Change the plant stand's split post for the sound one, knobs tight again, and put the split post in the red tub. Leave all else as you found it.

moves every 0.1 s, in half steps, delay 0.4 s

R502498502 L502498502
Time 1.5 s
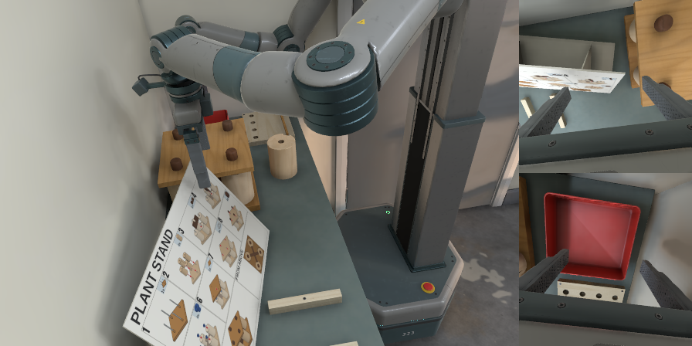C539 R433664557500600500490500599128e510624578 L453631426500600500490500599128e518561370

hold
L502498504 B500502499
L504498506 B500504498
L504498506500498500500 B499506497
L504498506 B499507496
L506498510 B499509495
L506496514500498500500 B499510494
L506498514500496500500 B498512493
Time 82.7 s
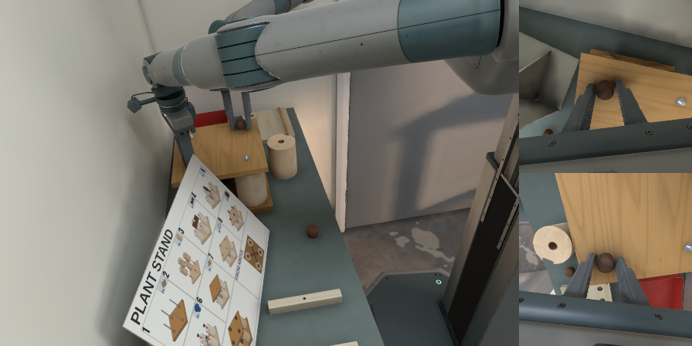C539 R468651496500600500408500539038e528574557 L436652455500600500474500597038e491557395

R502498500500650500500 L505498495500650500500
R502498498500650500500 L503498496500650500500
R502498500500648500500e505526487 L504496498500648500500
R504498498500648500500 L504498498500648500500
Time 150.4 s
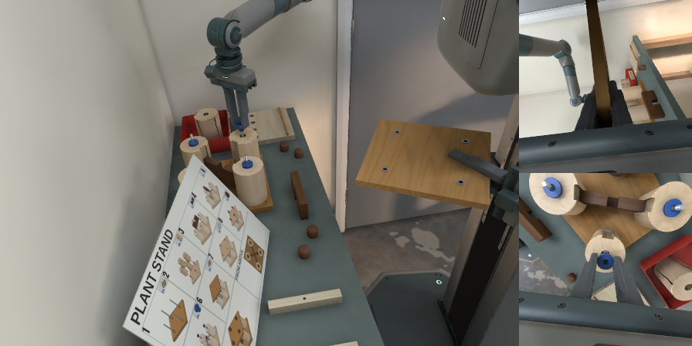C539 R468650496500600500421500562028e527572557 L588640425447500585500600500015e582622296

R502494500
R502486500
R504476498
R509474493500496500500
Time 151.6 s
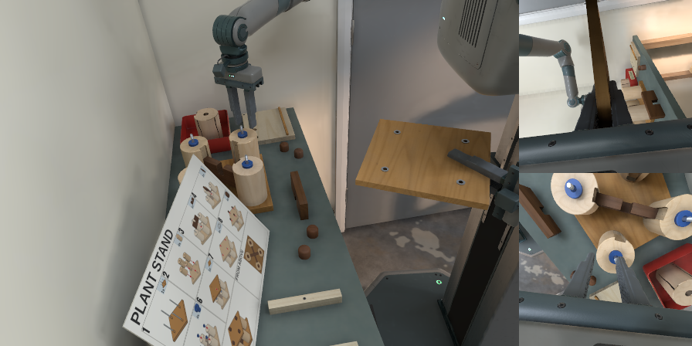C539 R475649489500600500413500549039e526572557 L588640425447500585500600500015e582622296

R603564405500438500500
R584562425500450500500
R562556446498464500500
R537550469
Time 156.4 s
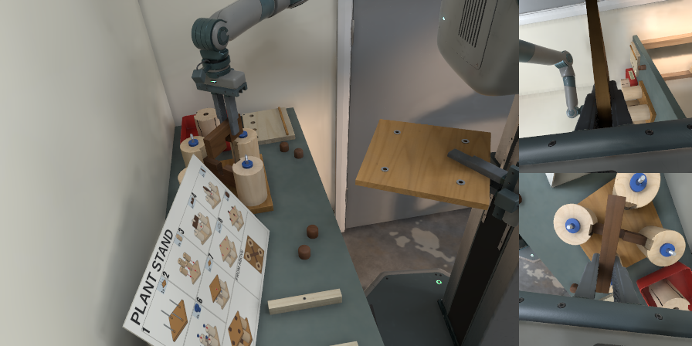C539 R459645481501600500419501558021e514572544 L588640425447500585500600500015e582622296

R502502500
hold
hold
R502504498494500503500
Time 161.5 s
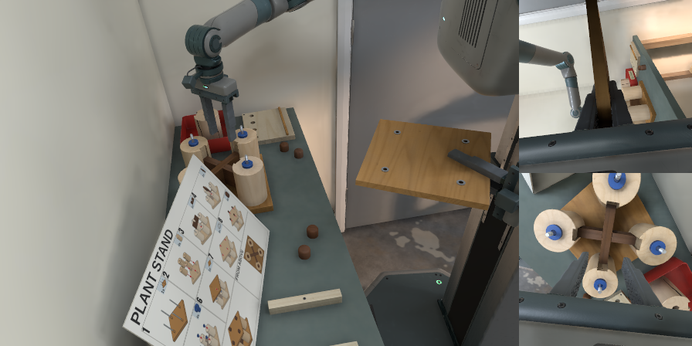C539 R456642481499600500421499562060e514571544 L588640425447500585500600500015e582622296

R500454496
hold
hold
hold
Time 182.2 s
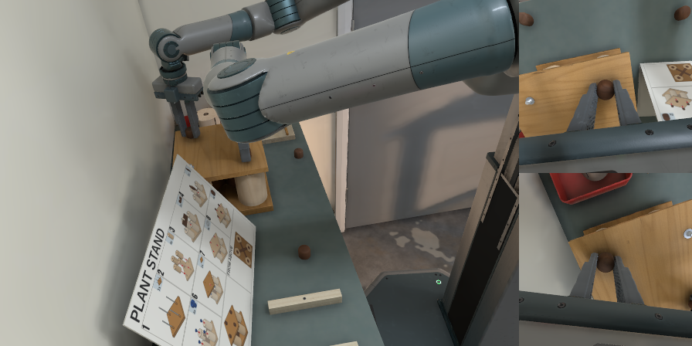C539 R431651492500600500585500448028e509584527 L473651460500600500485501401028e489565378

hold
hold
hold
R502498498500456500510 L502500496498454500510
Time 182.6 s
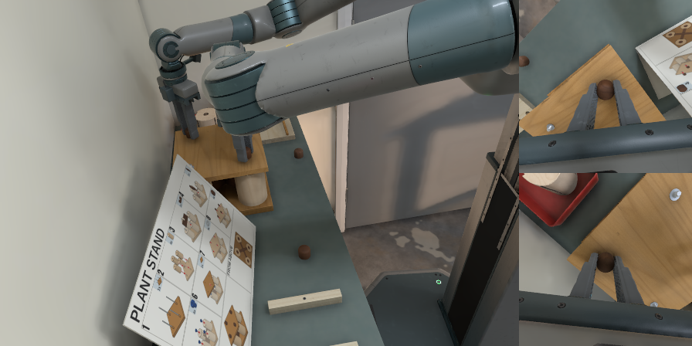C539 R431651492500600500569500427028e509586526 L473651460500600500460500408028e488564378

R502498498500410500500 L502500496498408500500
R502498498500372500500e491474509 L502500498500370500500
R504496500500358500500 L504496500500358500500
R506496499498356500500 L504498500500356500500e506522501
R504496498498354500500 L504498500500356500500
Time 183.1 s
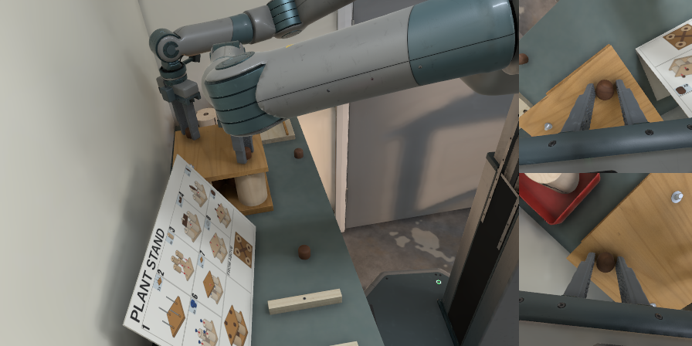C539 R431652492500600500581500441038e509585527 L472652459500600500477500403038e488565378

R504498500500354500500 L502498498500354500500
R502496500500354500500e488474501 L502498498500354500500
R502496498500354500500 L504498498500354500500
R502496498500354500500 L502498498498354500500
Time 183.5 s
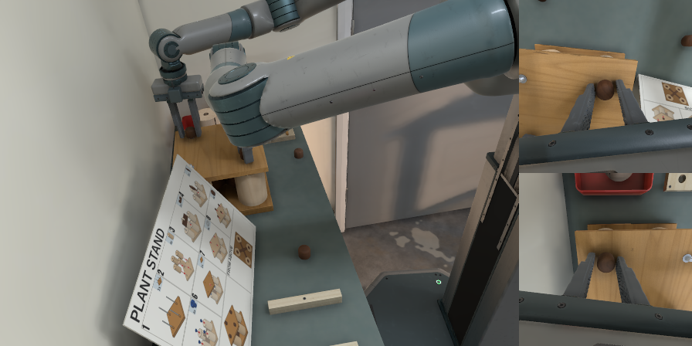C539 R431651492500600500599500516038e508581530 L473652460501600500553500415038e489569377

R502498498500354500500 L502498498498354500500e511526505
R502498498500354500500 L502498498500354500500
R504498498500356500500e490478499 L502498498500354502500
R502496498500356500500 L504498498500354500500
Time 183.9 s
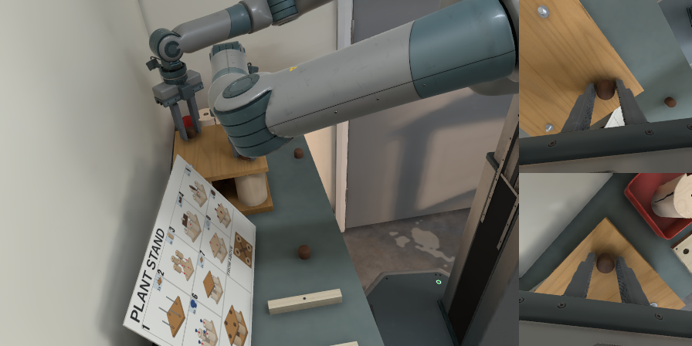C539 R431651492500600500556500583038e507577531 L473652460500600500598500481038e491573377

R502496498500354500500 L502498498500354500500
R504498500500354500500 L504498498500354500500
R504496498500354502500 L502498498500354500500e517534508
R504496498500354502500 L504498498500354500500
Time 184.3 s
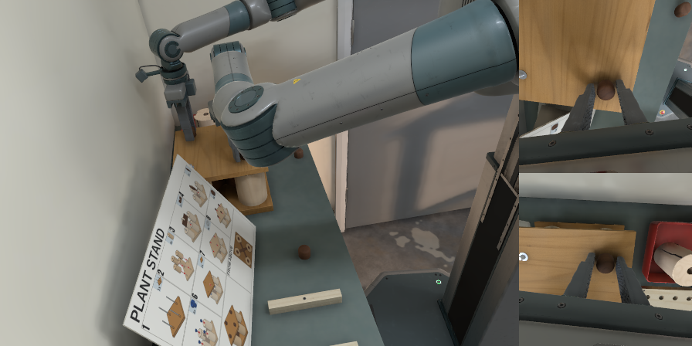C539 R431651492500600500479500598038e507574532 L472652460500600500581500558038e493578377

R504496498500354502500 L502498498500354502500
R502498498500368500462e489484493 L504500498500370500462
R502498498500444500500 L502498498500444502500
R502498498500532500500 L502498498500532500500e492484503
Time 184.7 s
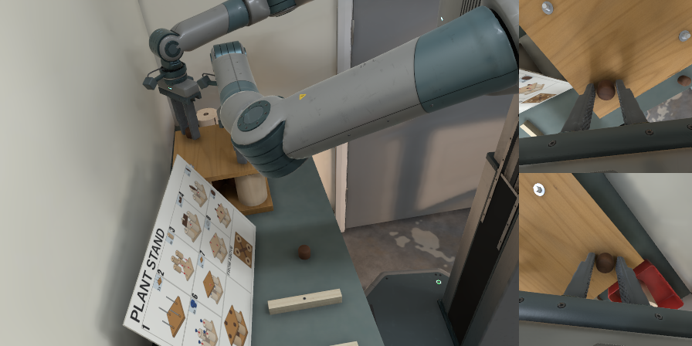C539 R431651492500600500415500552038e506571533 L472652460500600500514500599038e496584377

R502498498500602500500 L502498498500602500500
R502498498500634500500 L502498498500634500500
R502498498500644500500 L502498498500644500500
R502498498500646500500 L502498498500646500500
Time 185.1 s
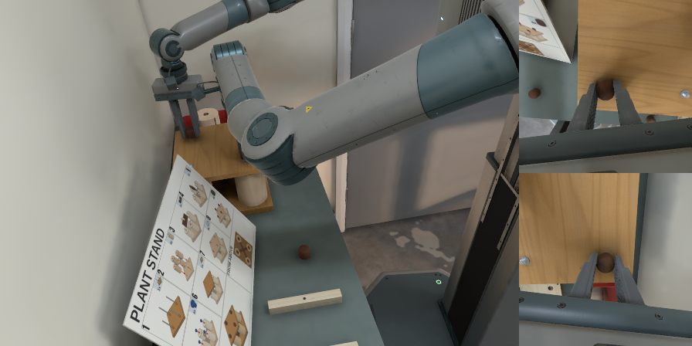C539 R431651492500600500401500511029e506570533 L473652460500600500471500596029e498587378

R502498498500646500500e498514486 L502498498500646500500e480460500
R502498498500646500500 L502498498500646500500
R502498498500646500500 L502498498500646500500
R502498498500646500500 L502498498500646500500
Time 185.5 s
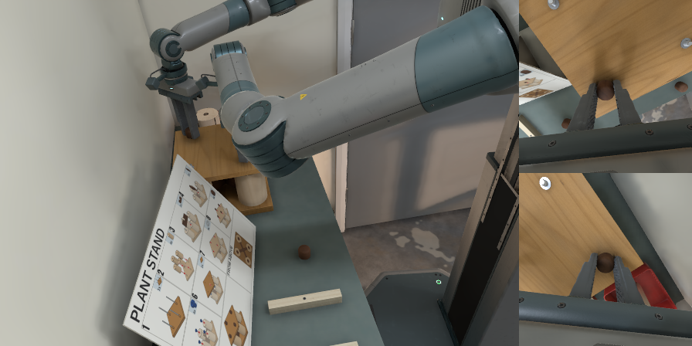C539 R431651492500600500436500577029e506573532 L473652460500600500545500589029e495581377

R502498498500646500500 L502498498500646500500
R502498498500646500500e498516484 L502498498500646500500e488468503
R502498498500646500500 L502498498500646500500
R502498498500646500500 L502498498500646500500
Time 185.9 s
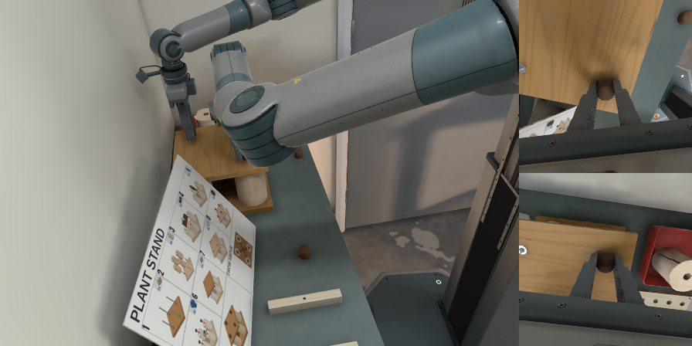C539 R431651492500600500511500599029e507575532 L473652460500600500596500529029e492576377

R502498498500646500500 L502498496500646500500
R502498498500646500500 L502498496500646500500
R502498498500646500500e500520484 L502498496500646500500e495474507
R502498498500646500500 L502498496500646500500
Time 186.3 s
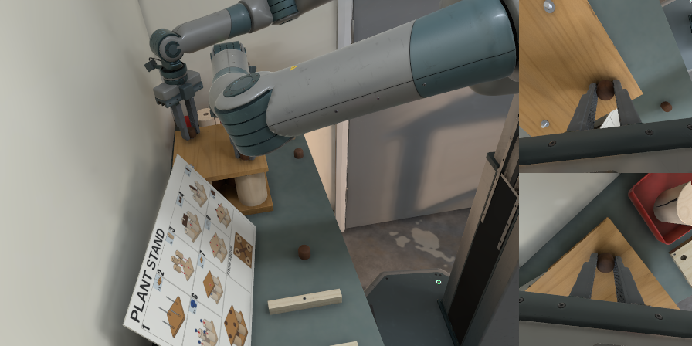C539 R431651492500600500580500560029e508578530 L473652460500600500587500450029e490571377

R502498498500646500500 L502498498500646500500
R502498498500640500500 L502498498500638500500
R502498498500602500500 L502498498500600500500
L502498498500558500500
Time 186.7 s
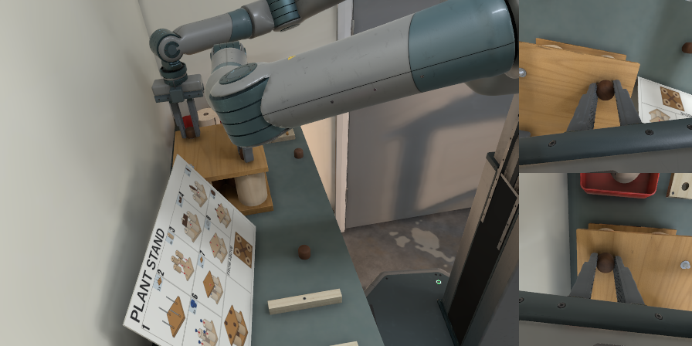C539 R431652492500600500599500484029e509582529 L473652460500600500524500403029e489567378

R502498498498522500500
hold
hold
hold
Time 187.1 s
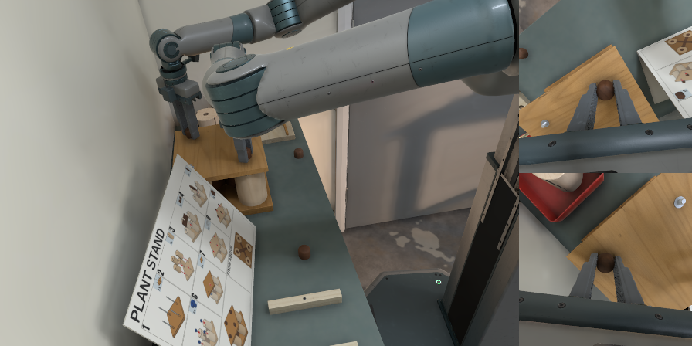C539 R431652492500600500570500429029e509586527 L473652460500600500463500407029e488565378

R502498498500454500510e492484501 L502498498500454500510e500502504
R502498498500410500509 L502498498500410500509
R502498498500372500500 L502498498500372500500
R504498498498358500500 L502498498500358500500
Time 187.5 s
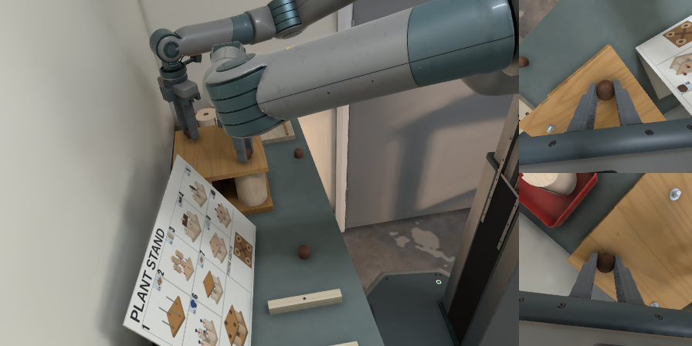C539 R431652492500600500568500427029e510586527 L473652460500600500460500408029e488565378

R504496498500354500500 L504498498500356500500e506522501
R504496498500354500500 L504498498500354500500
R504496498500354500500e488474503 L504498498500354500500
R504498500500354500500 L502498498500354500500
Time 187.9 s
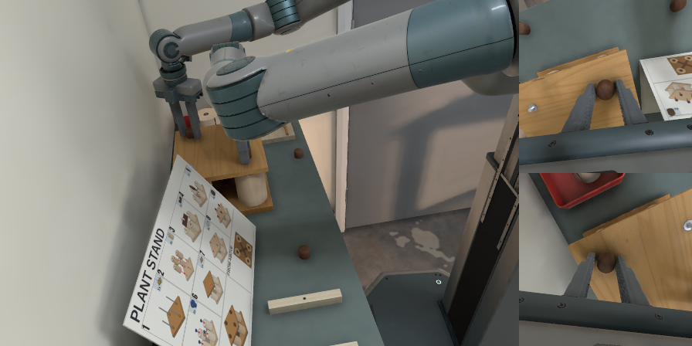C539 R431652492500600500597500475038e509583528 L472652460500600500516500401038e489567378

R502496500500354500500 L502498498500354500500
R502498498500354500500 L502498496498354500500
R502496498500354500500e488476497 L502498498500354500500e509528505
R502496498500354500500 L504498498500354500500
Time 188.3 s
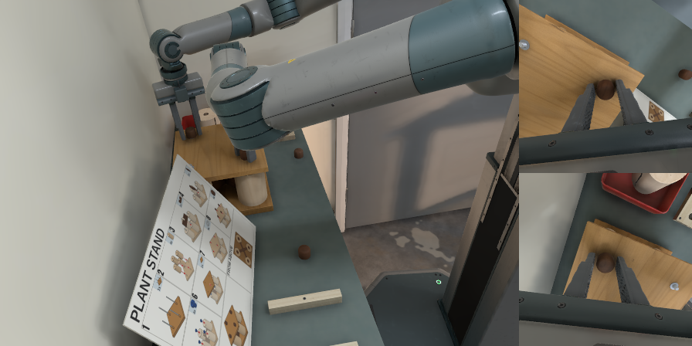C539 R431652492500600500584500554038e508579530 L473652460500600501583500444038e490570377

R504496500500354500500 L502498498500354500500
R502496498500354500500 L504498498500354500500
R502498498500356500500 L502498498500354500500e515532506
R502498498500354500500 L504498498500354500500
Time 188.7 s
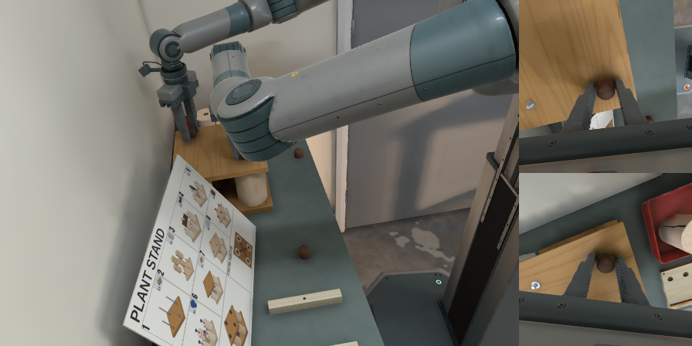C539 R431652492500600500519500598038e507575532 L472652460500600500598500521038e492575377

R502498498500354500500e492480497 L502498498500354500500
R504496498500354500500 L502500498500354500500
R504496498500354502500 L502498498500354500500e520536512
R504496498500370502462 L502498498500370500462
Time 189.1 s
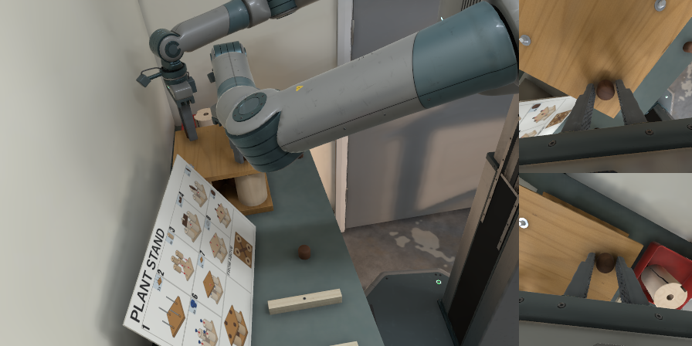C539 R431652492500600500442500582038e506573532 L472652460500600500552500585038e494580377

R502496498500444502500 L502498498500444502500
R502498498500532500500 L504500498500532502500
R502498498500602500500e497510488 L504500498500602500500e484468498
R502498498500634500500 L504500498500634500500
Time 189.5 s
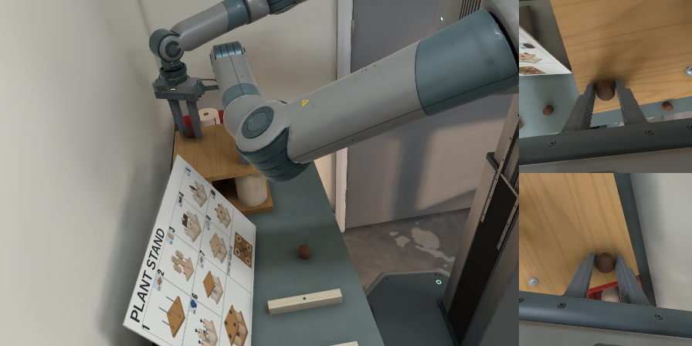C539 R431652492500600500401500515029e506570533 L472652460500600500475500597035e497586378

R502498498500644500500 L504500498500644500500
R502498498500646500500 L504500498500646500500
R502498498500646500500e499516488 L504500498500646500500
R502498498500646500500 L503500496500646500500
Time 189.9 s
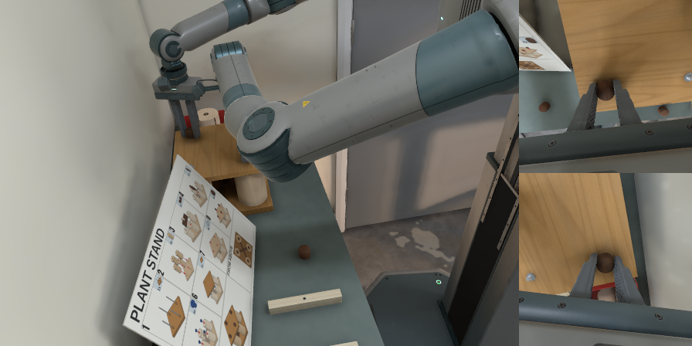C539 R431652492500600500411500545029e506571533 L472652460500600500506500600029e496584377

R502498498500646500500 L503500496500646500500e484462502
R502498498500646500500 L503500496500646500500
R502498498500646500500 L503500496500646500500
R502498498500646500500 L502500496500646500500
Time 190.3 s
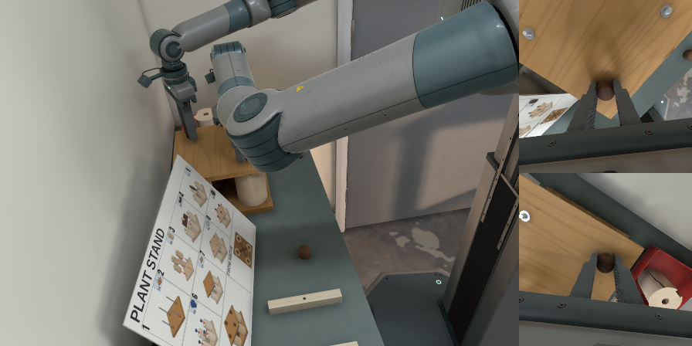C539 R431652492500600500471500596029e507574532 L472652460500600500576500565029e493578377

R502498498500646500500e500518486 L502500496500646500500
R502498498500646500500 L502500496500646500500
R502498498500646500500 L502500496500646500500e491472507
R502498498500646500500 L502500496500646500500
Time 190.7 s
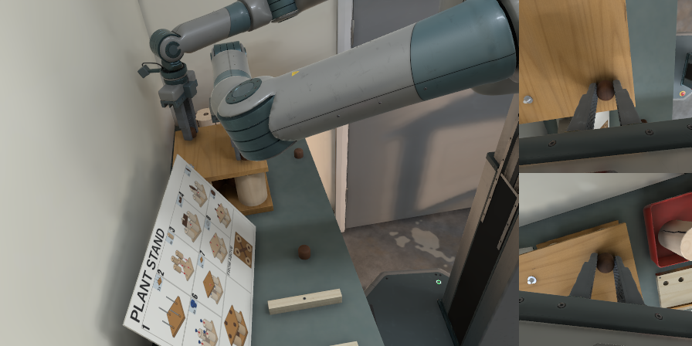C539 R431652492500600500550500587029e507577531 L473652460500600500599500489029e491573377

R502498498500646500500 L502500496498646500500
R502498498500646500500e502520484 L502500496498646500500
R502498498500646500500 L500500496500646500500
R502498498500640500500 L500500496500640500500
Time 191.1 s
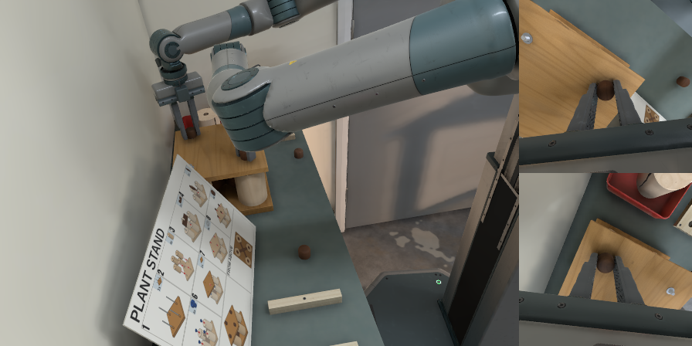C539 R431652492500600501597500524029e508580529 L473652460500600501561500420029e489568377

R502498498500602500500 L500500496500602500500
hold
L500500498498522502500
hold
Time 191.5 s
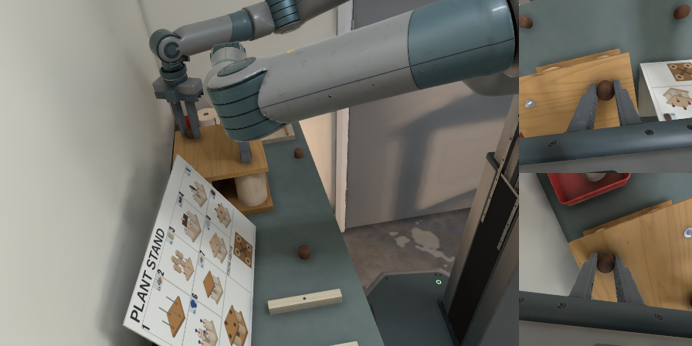C539 R431652492500600500584500446029e509584528 L473652460501600500484500401028e489565378

hold
hold
R502498498500456500510 L500500498500454502510e500500504
R502498498500410500509 L500500498500408502500
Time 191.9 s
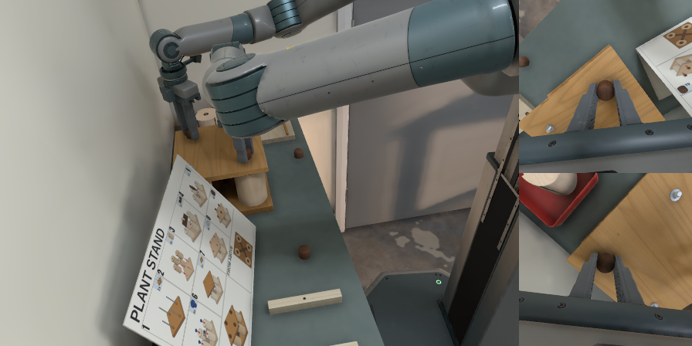C539 R431652492500600500569500427029e509585527 L473652460501600500460500408029e488565378

R502498498500372500500e491472507 L502498498500370500500
R504496498498358500500 L504496498500358500500
R504496498500356500500 L504496498500356500500
R504496498500354500500 L504498498500354500500
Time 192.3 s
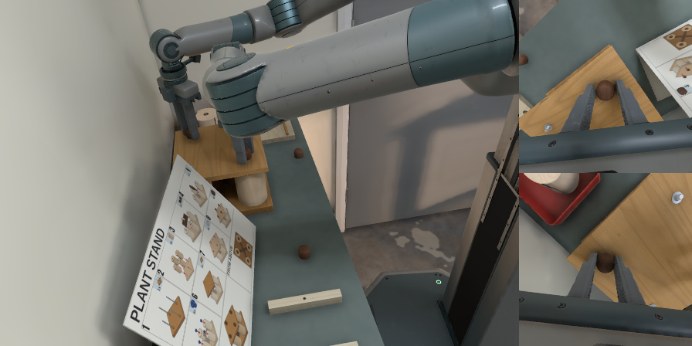C539 R431652492500600500581500441038e509585527 L472652460500600500477500403038e488565378

R504498500500354500500 L502498498500354500500e508526499
R502496500500354500500 L502498498500354500500
R502496498500354500500e486474502 L502498498500354500500
R502498498500354500500 L502498498498354500500
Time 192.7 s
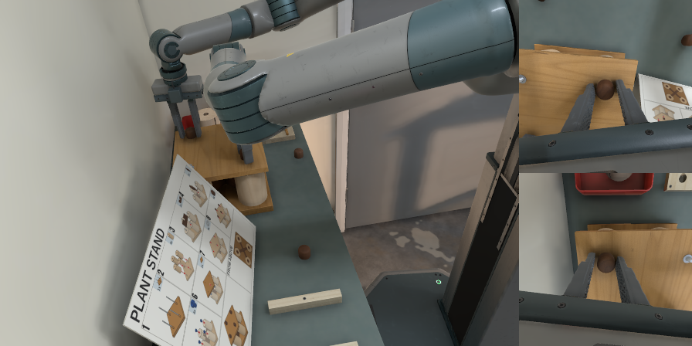C539 R431652492500600500599500516038e508581529 L473652460501600500553500415038e489568377

R502496498500354500500 L502498498500354500500
R504498500500356500500 L502498498500354500500e511526505
R504496498500356500500 L504498498500354500500
R502496498500354500500 L502498498500354500500
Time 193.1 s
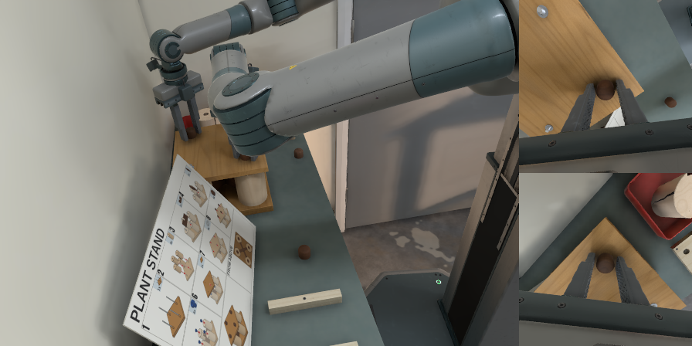C539 R431652492500600500556500583038e507577531 L472652460500600501598500481038e491572377

R502496498500354500500 L504498498500354500500
R502498500500354500500e490480497 L502498498500354500500
R502498498500354500500 L502498498500354500500
R502496498500354500500 L502498498500354500500e517534510
